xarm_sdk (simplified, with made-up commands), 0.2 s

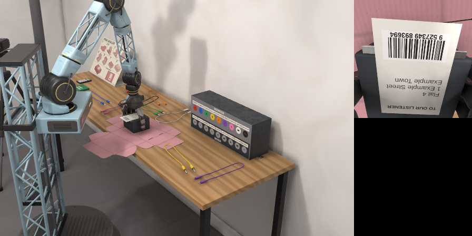R 395 331 42, 4 3 -100, -58 82 1, 118, tips 0 -73 175, 30 68 178, 0 68 178, -30 68 178. Base. Camera 612 -1929 1112, 1 91 -42, 100 -1 0
arm.set_servo_cartesian([395.4, 330.5, 41.7, 179.7, 3.0, -144.9])
arm.set_gripper_position(659)
arm.move_thumb(0.0, -73.2, 175.1)
arm.move_index(30.3, 68.5, 177.9)
arm.move_middle(0.0, 68.2, 178.1)
arm.move_ring(-30.3, 67.9, 178.2)
base.move(0.0, 0.0, 0.0)

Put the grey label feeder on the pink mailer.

arm.set_servo_cartesian([394.8, 330.0, 40.4, 180.0, 2.9, -144.9])
arm.set_gripper_position(660)
arm.move_thumb(0.0, -73.2, 176.1)
arm.move_index(30.3, 69.5, 177.9)
arm.move_middle(0.0, 69.2, 178.1)
arm.move_ring(-30.3, 68.9, 178.2)
